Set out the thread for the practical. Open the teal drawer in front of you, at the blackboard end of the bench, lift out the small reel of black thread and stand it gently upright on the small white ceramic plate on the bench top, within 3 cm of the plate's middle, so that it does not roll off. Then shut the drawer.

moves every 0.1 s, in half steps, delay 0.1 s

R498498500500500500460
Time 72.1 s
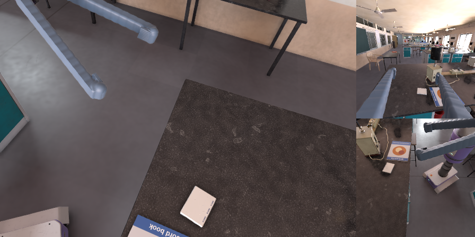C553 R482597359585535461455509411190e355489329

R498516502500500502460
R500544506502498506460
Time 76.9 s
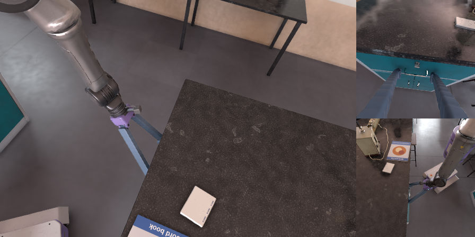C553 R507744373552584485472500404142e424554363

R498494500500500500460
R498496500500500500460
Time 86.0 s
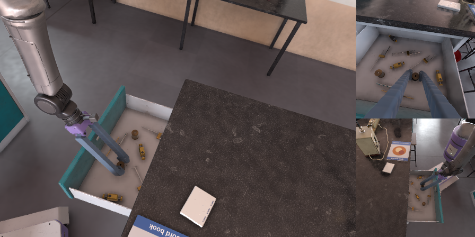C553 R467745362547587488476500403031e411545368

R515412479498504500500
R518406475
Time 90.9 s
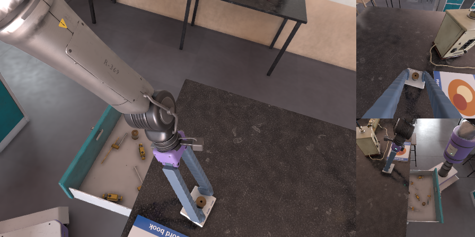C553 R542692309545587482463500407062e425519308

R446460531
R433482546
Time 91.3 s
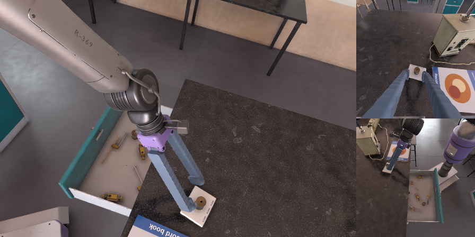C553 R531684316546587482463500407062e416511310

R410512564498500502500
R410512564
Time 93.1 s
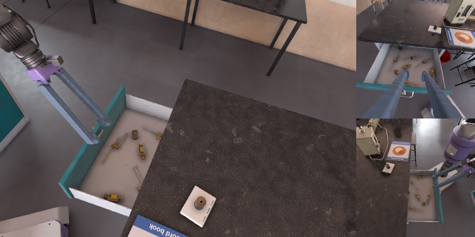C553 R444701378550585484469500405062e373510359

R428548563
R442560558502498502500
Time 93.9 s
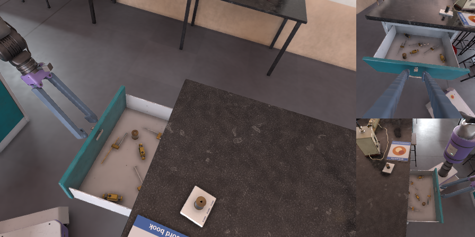C553 R427728396550585485472500404062e365533386

R504504498
hold
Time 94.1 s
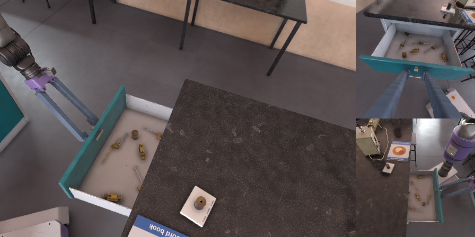C553 R428731396550585485472500404062e367536388

hold
R508496497
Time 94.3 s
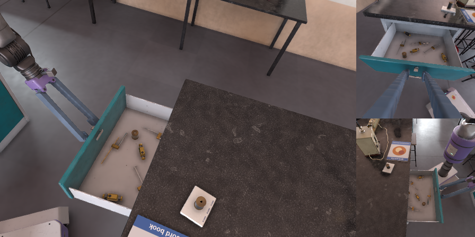C553 R428731396550586486472500404062e368535387

R516496495
R526498492
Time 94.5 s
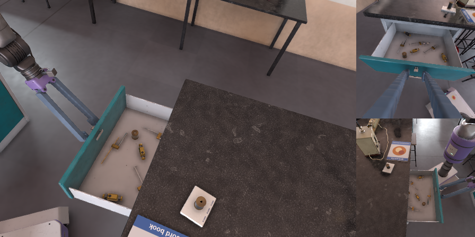C553 R429731395550586486473500404062e368535387

R537498488
R563498482500500498500
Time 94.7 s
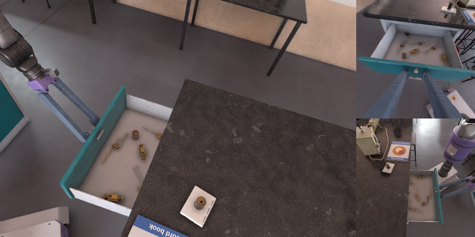C553 R431731395549586486472500404062e370535386

R585498475
R596498472498500496500
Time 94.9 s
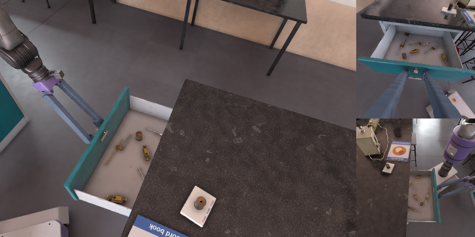C553 R437731393550586486472500404062e375535385

R602498469
R604498469
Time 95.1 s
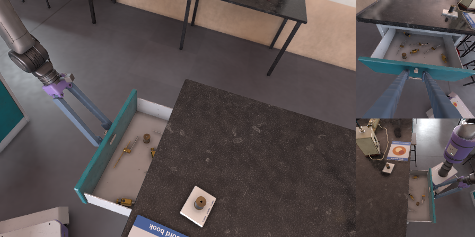C553 R447731390550585485472500404062e382536382

R604498469500500496500
R602498469
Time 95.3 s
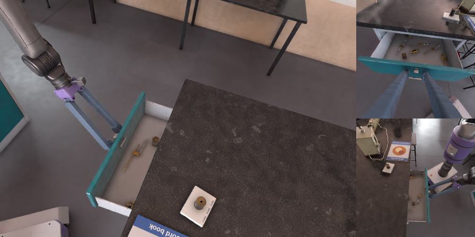C553 R459731387550585485472500404062e390537378

R600498470500500494500
R604496467
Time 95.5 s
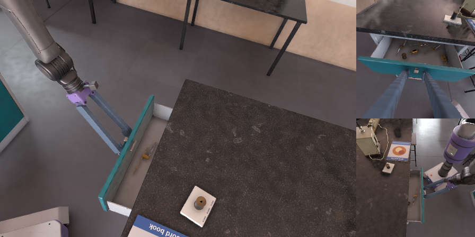C553 R470731384551585485472500404061e398538374

R604496467500500494500
R602496469
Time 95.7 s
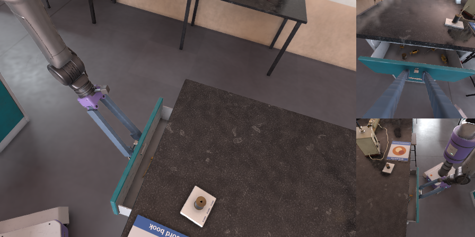C553 R481731380552584485472500404061e404540370

R598498470498500494500
R585496475
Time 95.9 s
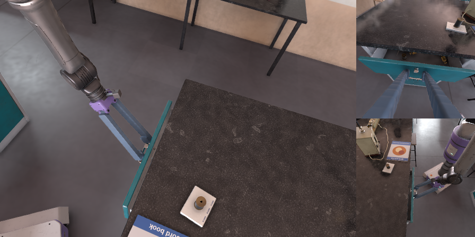C553 R492732377553584485472500404062e411542366

R565496482
R541496487
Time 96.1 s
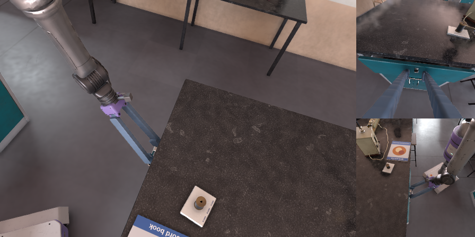C553 R502732374554583484472499404061e416544363

R524498492
R512496497500498496500
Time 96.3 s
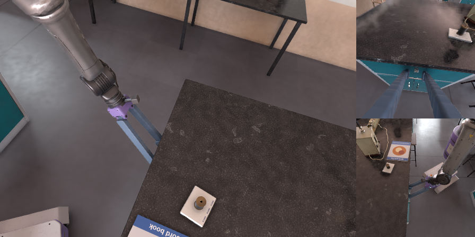C553 R507732373554583484472500404061e419545361

hold
R512496497500500498500
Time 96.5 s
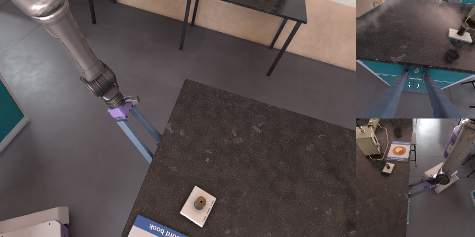C553 R507732373554582484472500404061e419545361

hold
hold
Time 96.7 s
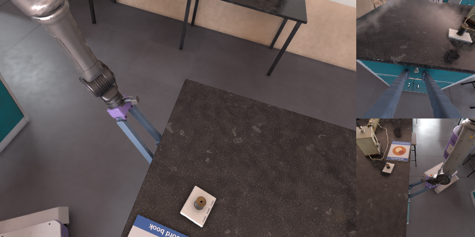C553 R507732373555582484472500404061e419545361

R490486503
R469474510
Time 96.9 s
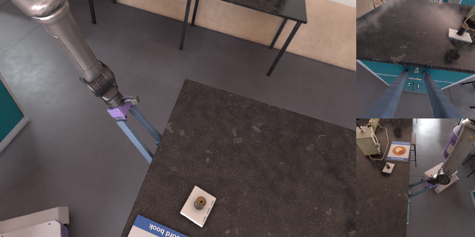C553 R507732373555582484472500404061e419545361

R437462518
R423456523
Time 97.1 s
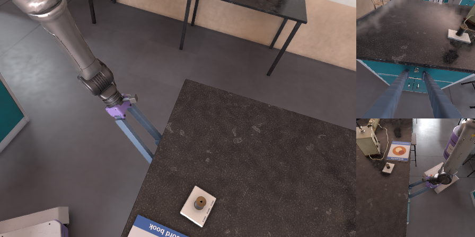C553 R505730374555582484472500404062e416543362

R431462518
R447472513
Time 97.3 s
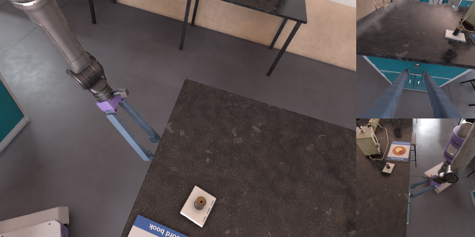C553 R496725376556582485473501404062e410538363

R470484506
hold
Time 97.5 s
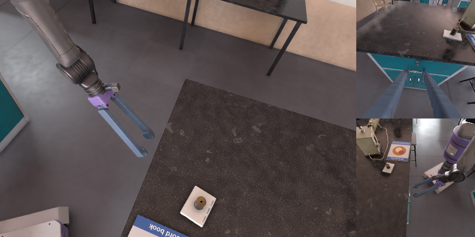C553 R491722378556582484473501404062e406535365

hold
R500498500
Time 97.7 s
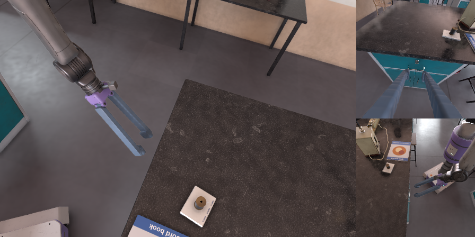C553 R489721378555582484472500404062e405534365

hold
hold
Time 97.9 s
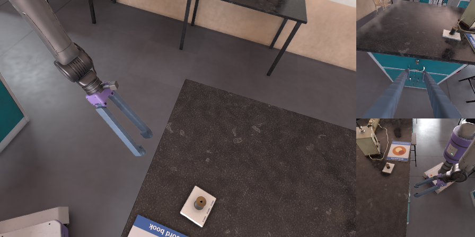C553 R489722378555582484472500404062e405534365

hold
hold
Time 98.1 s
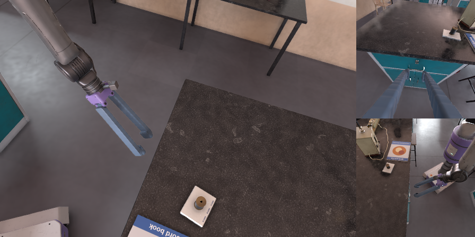C553 R489722378555582484472500404062e405534365

hold
hold
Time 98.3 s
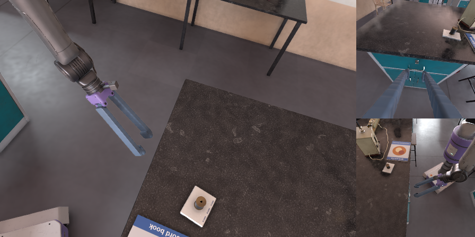C553 R489722378555582484472500404062e405534365

hold
hold
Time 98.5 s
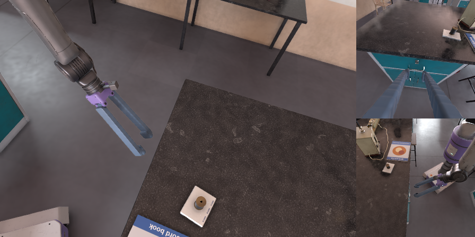C553 R489722378555582484472500404062e405534365

hold
